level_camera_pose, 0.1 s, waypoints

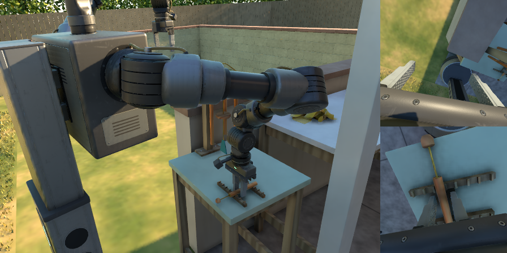R 146 609 791, 0 100 0, -51 0 86, 29. L -130 161 1304, 0 100 0, 64 0 -77, 110. Base. Camera 631, -2 40 92, 100 5 0
R537652448500600500449500586029 L468540576500600500564500423110 B500500500

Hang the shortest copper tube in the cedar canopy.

R537652448500600500449500586000 L467540576
